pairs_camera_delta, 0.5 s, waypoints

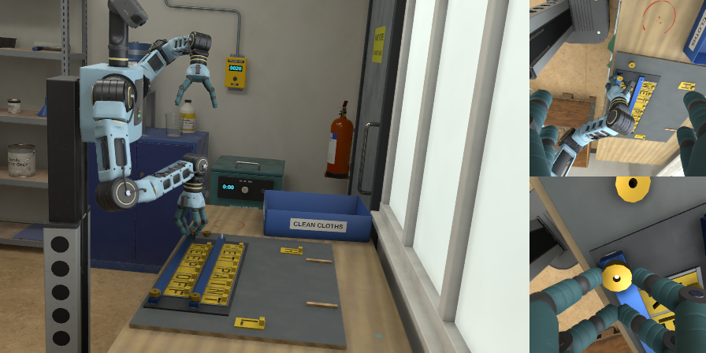R -246 178 1760, -11 98 15, 89 16 -42, 20, tips 19 -19 131, 19 17 131, -19 6 127, -19 -6 127. L -243 -264 1920, -4 99 -11, 99 5 11, 112, tips 19 66 131, 19 -66 131, -19 -66 131, -19 66 131. Base. Camera 652, 7 -97 -23

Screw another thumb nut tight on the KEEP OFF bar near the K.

R: position x=-9 y=-5 z=+20 rotation rx=-6.2 ry=+74.7 rz=+18.0 grip=-15 thumb thumb_x=+0 thumb_y=+13 thumb_z=-5 index index_x=+0 index_y=-20 index_z=-8 middle middle_x=+0 middle_y=-8 middle_z=-4 ring ring_x=+0 ring_y=+8 ring_z=-4 | L: position x=+0 y=+0 z=+0 | base forward=+0 left=+0 turn_left=+0.0
